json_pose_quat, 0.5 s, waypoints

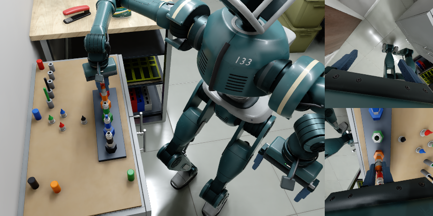R 342 -347 135, 0 0 -100, 92 -40 0, 18. L 298 320 276, 0 0 -100, 0 -100 0, 110. Base. Camera 751 322 939, -48 -43 -77, -70 71 4
{"right": {"position": [0.342, -0.347, 0.135], "rotation": [0.001, 0.837, 0.547, -0.001], "gripper": 0.018}, "left": {"position": [0.298, 0.320, 0.276], "rotation": [0.000, 1.000, 0.000, 0.000], "gripper": 0.110}, "base": [0.000, 0.000, 0.000]}

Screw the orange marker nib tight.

{"right": {"position": [0.342, -0.348, 0.134], "rotation": [-0.001, 1.000, 0.008, 0.002], "gripper": 0.010}}
